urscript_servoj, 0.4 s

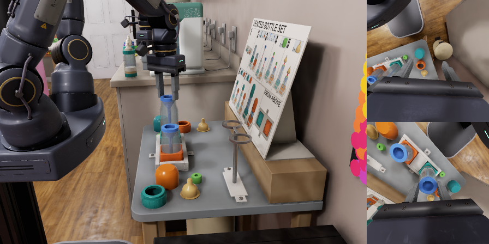R joints -34 39 5 101 -23 55 3, 393 26 177, 1 0 -100, -78 63 0, 46. L joints 40 1 45 122 -23 61 -4, 326 243 231, 0 0 -100, 34 94 0, 75. Torso joints 537. Base. Camera 440 -873 432, 0 93 -36, 100 -1 -3
servoj([-0.5880, 0.6745, 0.0846, 1.7578, -0.4052, 0.9660, 0.0466]) # right
rq_move(147) # right
servoj([0.7030, 0.0101, 0.7785, 2.1294, -0.4083, 1.0718, -0.0661]) # left
rq_move(81) # left
set_torso([0.537])
set_base([0.000, 0.000, 0.0000])

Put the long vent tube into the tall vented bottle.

servoj([-0.5882, 0.6782, 0.0845, 1.7560, -0.4049, 0.9657, 0.0472]) # right
rq_move(101) # right
set_base([0.000, 0.000, -0.0001])
